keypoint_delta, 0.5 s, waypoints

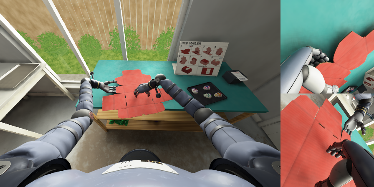R 17 610 442, -3 99 16, -100 -3 -4, 82, tips 15 -2 125, 21 95 125, 4 96 125, -12 96 122, -28 97 106. L -198 582 537, 97 -2 22, 2 -99 -14, 67, tips 15 -6 125, 21 -88 125, 5 -87 126, -12 -89 122, -28 -91 109. Base. Head 0 53. Camera 1449, 0 80 61, 100 0 0

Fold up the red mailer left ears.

R499529505504500503495499499t500500500i500500500m500500500r500500500l500500500 L500504499500494500501503501t500501500i500500500m499496499r500500500l499500500
